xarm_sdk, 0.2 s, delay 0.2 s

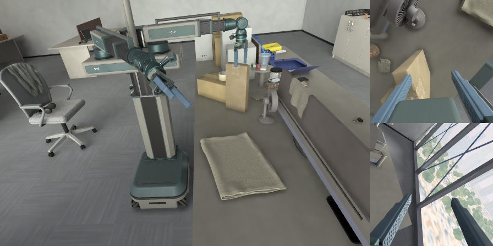R 830 356 549, 78 55 -30, 58 -46 68, 75. L 25 675 382, 1 1 -100, 65 -76 0, 75. Camera 1442 432 848, -84 -9 -53, -5 99 -10
right.set_servo_cartesian([829.7, 356.2, 548.8, 113.9, -42.3, 108.5])
right.set_gripper_position(795)
left.set_servo_cartesian([25.1, 675.2, 381.8, 179.8, -0.8, 40.3])
left.set_gripper_position(796)

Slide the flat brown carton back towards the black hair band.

right.set_servo_cartesian([829.6, 355.9, 549.1, 114.1, -42.3, 108.4])
right.set_gripper_position(827)
left.set_servo_cartesian([-54.9, 666.1, 382.2, 180.3, 0.0, 48.9])
left.set_gripper_position(828)
